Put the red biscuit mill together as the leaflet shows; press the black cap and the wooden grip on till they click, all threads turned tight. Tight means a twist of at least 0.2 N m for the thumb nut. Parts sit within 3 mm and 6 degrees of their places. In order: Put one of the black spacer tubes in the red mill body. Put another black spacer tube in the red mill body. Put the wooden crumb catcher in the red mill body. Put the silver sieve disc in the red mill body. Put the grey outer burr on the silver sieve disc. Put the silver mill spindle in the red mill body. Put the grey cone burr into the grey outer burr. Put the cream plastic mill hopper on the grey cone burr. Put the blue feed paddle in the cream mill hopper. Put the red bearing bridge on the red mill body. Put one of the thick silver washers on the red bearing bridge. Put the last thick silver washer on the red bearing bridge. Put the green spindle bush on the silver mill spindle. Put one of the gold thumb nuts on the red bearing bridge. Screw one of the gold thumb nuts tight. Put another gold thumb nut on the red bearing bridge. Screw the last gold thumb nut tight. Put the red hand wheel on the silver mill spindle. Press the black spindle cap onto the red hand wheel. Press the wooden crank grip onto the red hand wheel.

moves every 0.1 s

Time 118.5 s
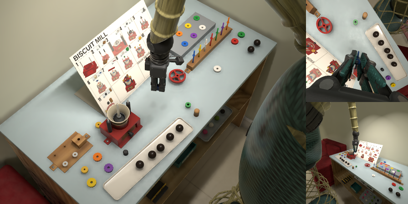C556 R512773450500600499491499400013e543599426

R472494484501481500500e493508500
R472495483501481500500e494508503
R474494484500481500500e495508507
R476493485500481500500e495508506
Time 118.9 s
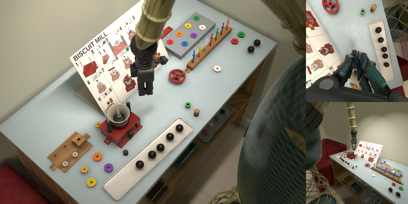C556 R500770443501600500520500402013e543598423

R478492486500481501500e494509508
R480492486500482501500e494511512
R477493486499482501500
R475495485500481500500
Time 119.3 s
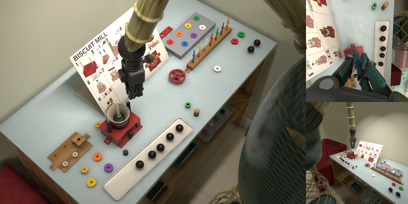C556 R490767438500600500546500411013e543598423

R474494485500481500500
R475494484500481500500
R479495485500481501500
R480497487500481501500
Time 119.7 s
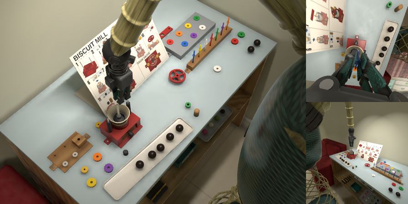C556 R480765432500600500570500428013e542599423

R483502490500485501500
R488510492500492500500
R494511495500497500500
R499506497
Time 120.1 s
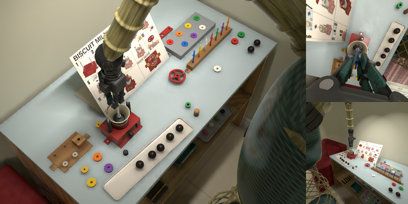C556 R475768430500600500577500437013e538603423

hold
hold
hold
hold
